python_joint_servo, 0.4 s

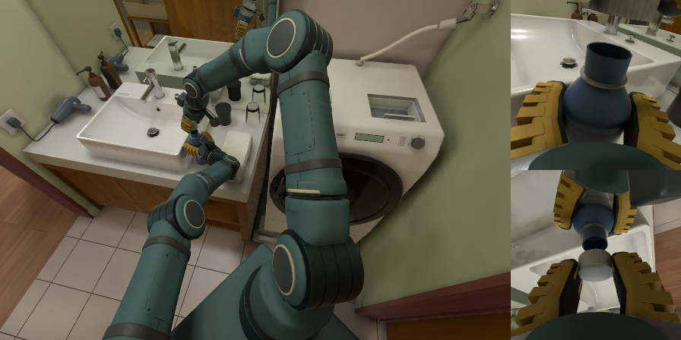R joints 32 45 24 90 -45 31 -5, 654 -309 823, 35 13 -93, -34 94 0, 31. L joints -37 110 14 37 38 -66 130, 660 -306 725, 99 0 -10, 0 -100 1, 57. Torso joints 17. Camera 62 -50 1403, 41 -40 -82, -69 -72 0
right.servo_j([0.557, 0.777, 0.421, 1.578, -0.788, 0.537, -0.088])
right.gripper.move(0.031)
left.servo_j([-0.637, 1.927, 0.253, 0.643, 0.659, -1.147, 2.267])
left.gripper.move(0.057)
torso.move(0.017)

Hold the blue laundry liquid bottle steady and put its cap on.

right.servo_j([0.551, 0.791, 0.405, 1.582, -0.798, 0.516, -0.078])
right.gripper.move(0.026)
left.servo_j([-0.637, 1.927, 0.253, 0.643, 0.659, -1.147, 2.266])
left.gripper.move(0.039)
